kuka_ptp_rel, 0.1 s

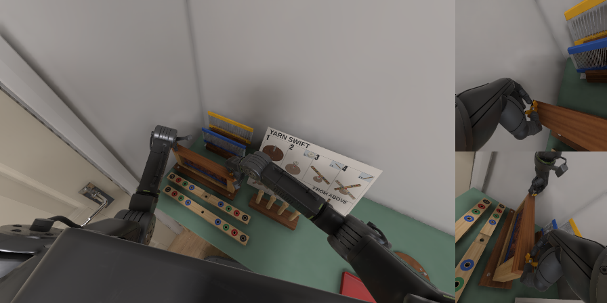R joints 34 15 -63 91 30 -58 11, 460 68 161, 0 0 -100, 63 78 0, 9, tips 14 24 91, 15 55 91, 5 37 63, -9 34 56, -18 33 50. L joints 14 12 4 89 -7 -71 31, 547 348 160, -1 0 -100, -83 -56 0, 9, tips 15 -24 91, 15 -55 92, 5 -36 63, -8 -34 56, -18 -33 50. Torso joints 924. Base. Head 12 54. Camera 125 16 785, 57 12 -81, 21 -98 0

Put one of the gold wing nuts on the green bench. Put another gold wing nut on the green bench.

R: PTP_REL {A1 0.02, A2 -0.03, A3 0.00, A4 -0.06, A5 0.00, A6 0.01, A7 -0.01}
R: GRIP(8.5)
L: PTP_REL {A1 -0.07, A2 0.00, A3 0.02, A4 0.06, A5 0.01, A6 0.01, A7 0.00}
